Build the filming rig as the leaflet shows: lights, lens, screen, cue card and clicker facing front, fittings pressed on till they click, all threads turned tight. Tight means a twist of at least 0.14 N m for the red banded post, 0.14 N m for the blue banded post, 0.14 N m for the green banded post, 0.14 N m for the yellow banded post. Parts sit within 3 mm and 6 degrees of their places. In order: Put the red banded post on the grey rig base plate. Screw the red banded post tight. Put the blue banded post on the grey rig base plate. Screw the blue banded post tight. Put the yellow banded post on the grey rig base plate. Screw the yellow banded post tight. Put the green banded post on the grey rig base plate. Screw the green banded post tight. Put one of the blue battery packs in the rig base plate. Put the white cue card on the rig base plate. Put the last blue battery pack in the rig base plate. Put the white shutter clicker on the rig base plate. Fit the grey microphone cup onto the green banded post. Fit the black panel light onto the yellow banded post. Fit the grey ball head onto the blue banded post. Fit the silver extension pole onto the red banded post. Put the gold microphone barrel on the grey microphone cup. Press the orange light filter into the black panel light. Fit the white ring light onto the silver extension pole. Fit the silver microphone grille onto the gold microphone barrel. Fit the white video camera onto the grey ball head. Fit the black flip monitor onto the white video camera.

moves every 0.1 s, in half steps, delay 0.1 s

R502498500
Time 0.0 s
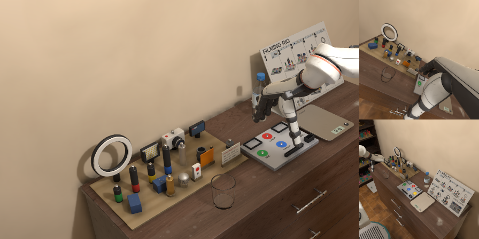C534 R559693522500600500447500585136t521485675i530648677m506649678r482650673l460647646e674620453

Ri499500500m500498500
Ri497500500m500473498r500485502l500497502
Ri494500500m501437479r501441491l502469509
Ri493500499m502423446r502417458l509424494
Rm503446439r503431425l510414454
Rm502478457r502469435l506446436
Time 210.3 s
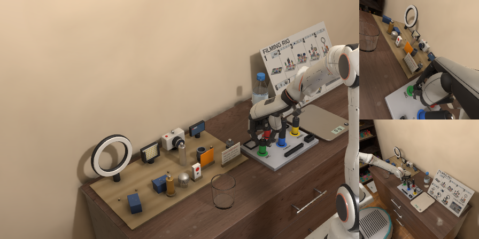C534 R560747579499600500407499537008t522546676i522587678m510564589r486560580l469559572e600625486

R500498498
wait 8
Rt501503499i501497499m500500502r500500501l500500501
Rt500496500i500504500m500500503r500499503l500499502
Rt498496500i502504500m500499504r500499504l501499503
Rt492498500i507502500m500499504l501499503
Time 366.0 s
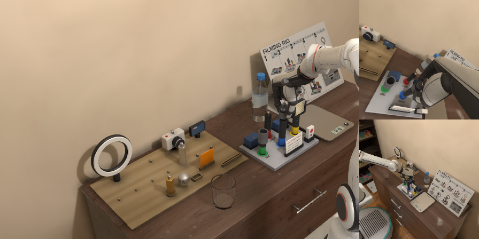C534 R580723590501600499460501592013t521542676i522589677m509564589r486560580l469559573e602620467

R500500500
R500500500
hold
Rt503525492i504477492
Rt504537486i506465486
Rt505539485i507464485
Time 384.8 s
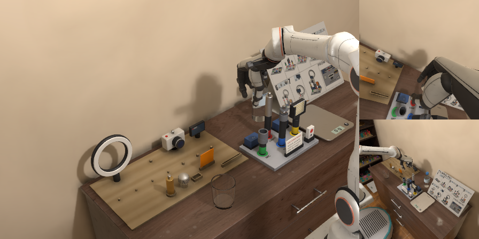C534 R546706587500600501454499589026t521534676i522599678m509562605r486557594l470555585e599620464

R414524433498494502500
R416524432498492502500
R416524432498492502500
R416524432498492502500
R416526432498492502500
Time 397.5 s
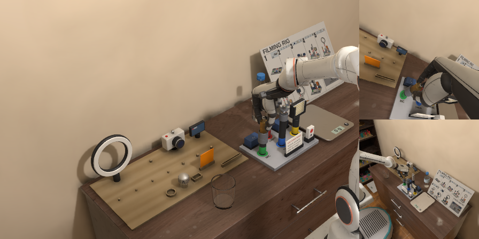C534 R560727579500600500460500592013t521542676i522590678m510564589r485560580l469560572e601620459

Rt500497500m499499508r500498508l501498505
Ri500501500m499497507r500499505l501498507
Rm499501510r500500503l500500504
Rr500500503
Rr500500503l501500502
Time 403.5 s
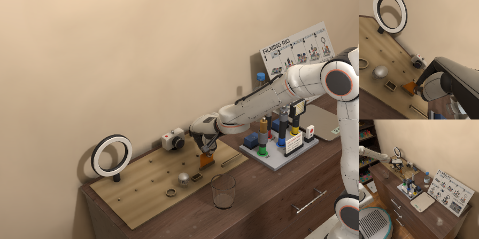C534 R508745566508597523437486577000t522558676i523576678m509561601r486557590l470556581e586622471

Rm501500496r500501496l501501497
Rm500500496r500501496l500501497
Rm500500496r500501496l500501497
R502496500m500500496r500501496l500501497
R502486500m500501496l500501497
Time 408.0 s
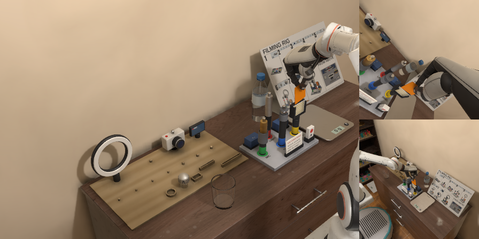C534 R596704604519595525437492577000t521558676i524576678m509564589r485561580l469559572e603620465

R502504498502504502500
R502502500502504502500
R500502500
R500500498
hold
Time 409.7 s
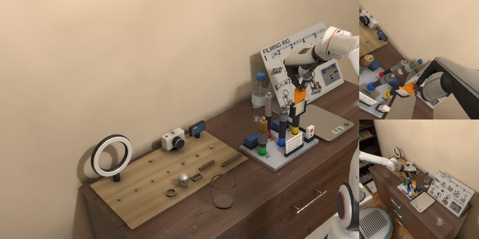C534 R596705604519594527440490579000t521558676i524576678m509564589r485561580l469559572e603620463

R500506500
R498506500
R498504500
R500506498
R500504498
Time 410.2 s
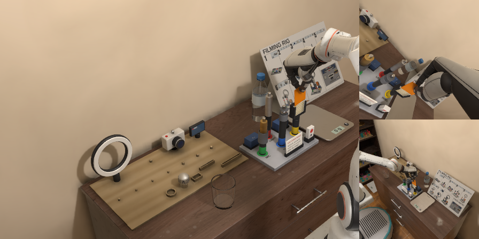C534 R596707604519594527440490579000t521558676i524576678m509564589r485561580l469559572e603620464

R500502498498500502500
R502502500496500504500
R506502504493500509500
R508504505493500511500
R508506503495500508500
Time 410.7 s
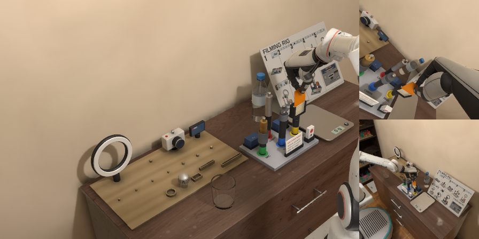C534 R597708604516596524440490579000t521558676i524576678m509564589r485561580l469559572e603620466

R506508502496500504500
R502506502498500502500
hold
hold
hold
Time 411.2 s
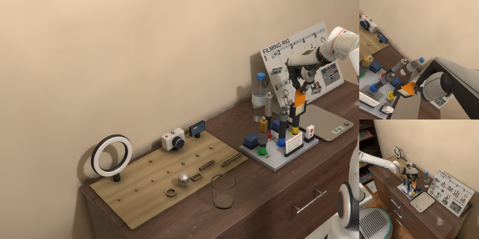C534 R598709605512597521440490580000t521558676i524576678m509564589r485561580l469559572e604621469

R502504498t506533485i507464482
R502506498t506536483i508462480
R500510498
R500514498t506537482i508462479
R500516498
R502516498
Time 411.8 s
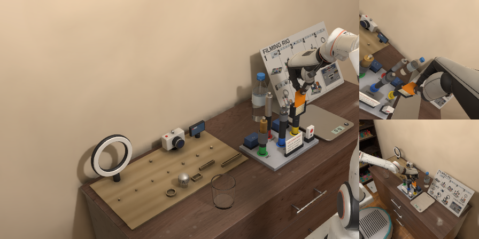C534 R598710605512597521440490580000t521559676i523575677m509564589r485561580l469559572e604621469

R502516498
R500516498
R500518498
R500518498
R500518498498500500500
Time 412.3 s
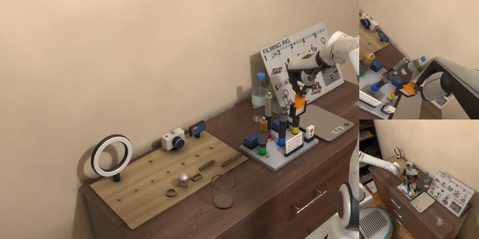C534 R598713605512597521440490580000t521559676i523575677m509564589r485561580l469559572e604621470

R500516498
R500516498
R500518498
R500520498
R500518498
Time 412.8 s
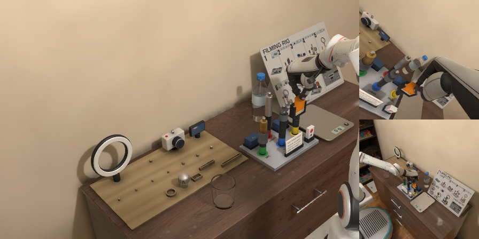C534 R598716605511597521441490580000t521559676i523575677m509564589r485561580l469559572e604621471

R500518498
R502518498
R502518498
R500516498
R500516496
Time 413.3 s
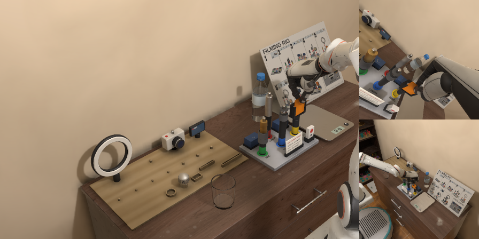C534 R598719605511597521440490580000t521559676i523575677m509564589r485561580l469559572e604621472

R500520496
R500524496
R500526496t505538482i508462480
R502528496
hold
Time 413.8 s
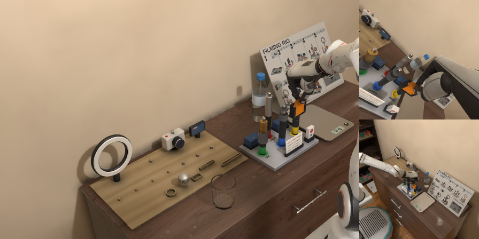C534 R598720605511597522441489580000t521558676i523575677m509564589r485561580l469559572e604621472

hold
R500520498
R500514498
R500506498
R500500498t504529487i506471486
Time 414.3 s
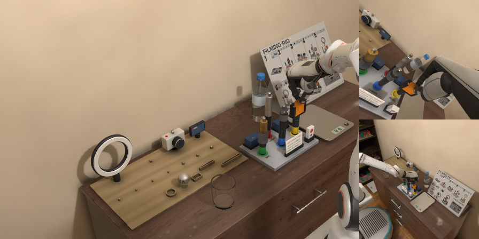C534 R598720605511597522441489580000t521559676i523575677m509564589r485561580l469559572e604621472

Rt501510496i502490496
Rt500499500i500501500
Rt500499500i500501500
R500500498t500499500i500502500
Rt500499500
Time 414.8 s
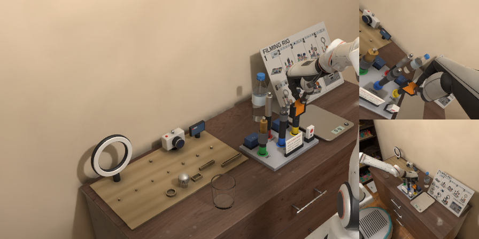C534 R598720604512597520440490580000t521556676i523577678m509564589r485561580l469559572e604621472

Rt500494500i499506500m500499502r500499502l500499502
Rt501486500i498514500m500500503r501496504l500500504
Rt500483500i497521499m500498510r500498508l500499505
Ri498516500m500499506r500499506l501497508
Rt500495501i500505501m499499510r500500504
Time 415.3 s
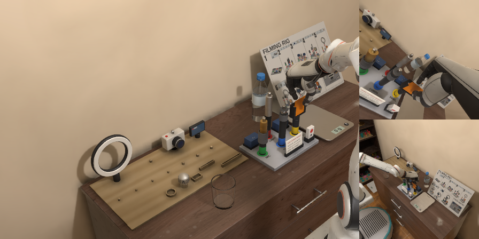C534 R598720604512597520440490580016t521541676i521595677m509562596r486557586l469558577e604621472

Ri500498501m499500508r500500503l501499503
Rr500500503l501500502
Rr500500503l501500502
Rr500500503
Ri500499500m500500501r500500503l500499502
hold
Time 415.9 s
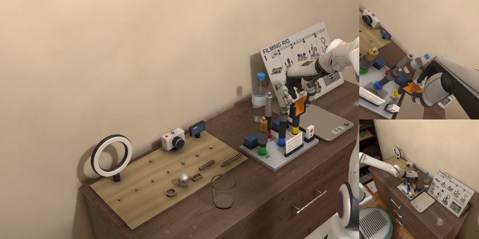C534 R598720604512597520440490580019t521538677i521596678m509561605r486557592l470556584e604621472

R500496498
R500486498
R500470498
R492446497
R475428492
R446426482498500500500
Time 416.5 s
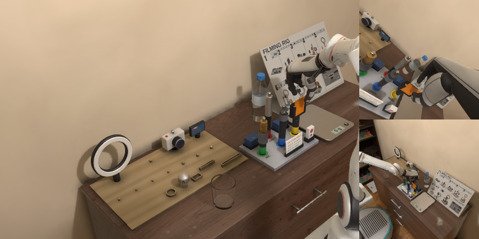C534 R597714604511597520440490580019t521538677i522596678m509561605r486557593l469555585e604621470

R422442474496500502500t500497500i500501500
R403460472496500502500t500495500i500504500
R397476470496498502500
R395488468496498502500
R393494468
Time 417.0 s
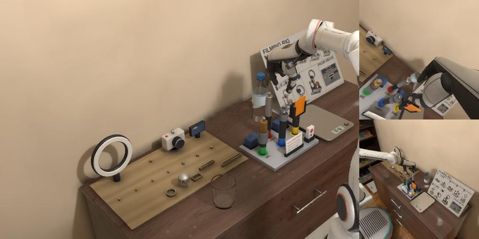C534 R576700598511598518440492580025t521534677i522599678m509562605r486557594l469555585e602620462

R393498466496500504500
R393502466
R393504466496498504500
R393504468496498504500
R395504468496498506500
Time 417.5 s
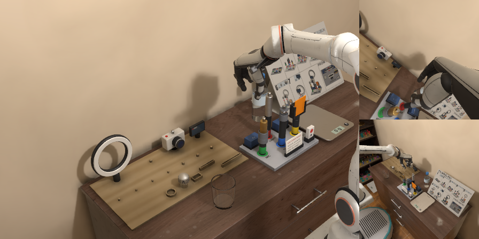C534 R546700590509598515440493580026t521533677i522600678m509562605r486557594l469555585e600620461

R395504468496498506500
R397504468496498504500
R395502466496498504500
R395504466
R393504466496500504500
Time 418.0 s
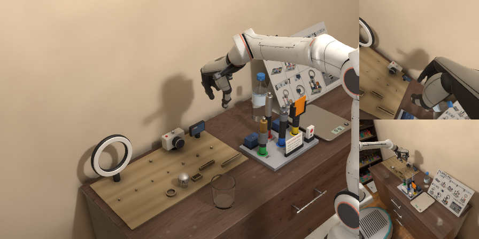C534 R517701582506599512439494579026t521533677i522600678m509562605r486557594l469555585e594620466

R393504468496500504500
R395504468496498504500
R397502468496498506500
R397502468
R395502468498498504500
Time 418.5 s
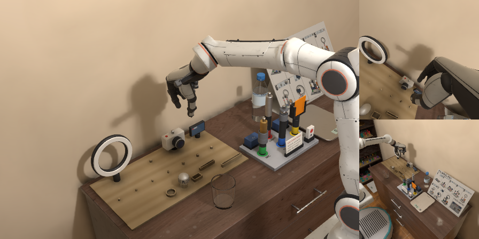C534 R487703573504600509439496579026t521533677i522600678m509562605r486557594l469555585e583624473

R395504466496498504500i499499500
R397504468496498504500
R399502468496500504500
R397502468498500506500
R397502470498498506500t500501500
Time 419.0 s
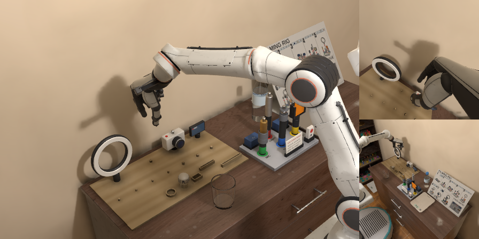C534 R458704565502600505439497579026t521533677i521599678m509562605r486557594l469555585e566631479

R397502470496498504500
R401504470496498504500
R418510474
R436516481498500504500
R465522489
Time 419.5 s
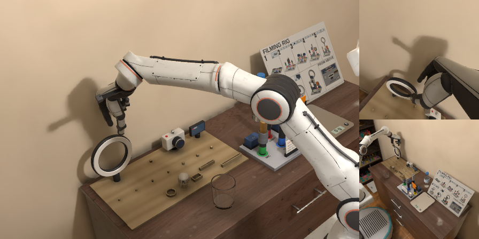C534 R431706557500600503438498578025t521534677i521599678m509562605r486557594l469555585e547645483

R490522497
hold
R504500502
hold
hold
